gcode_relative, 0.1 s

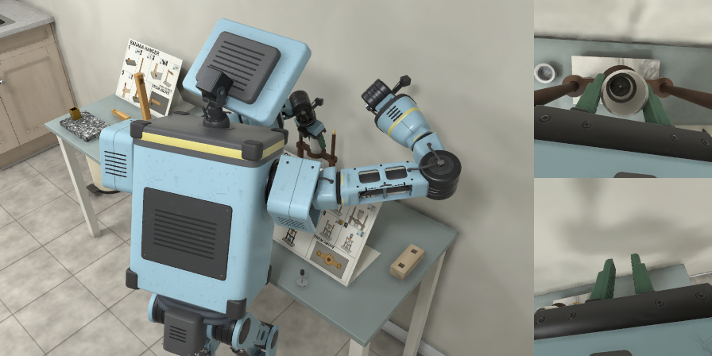R 515 -436 402, 68 -31 -66, -41 -91 0, 24. L 595 -147 197, 34 -22 -91, -54 -84 1, 51. Base. Camera -884 -517 1207, 74 29 -61, 34 -94 -3

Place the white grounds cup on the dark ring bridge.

T2 G91 G1 X0.1 Y0.0 Z-2.3 A0.0 B0.0 C0.0 S41.5
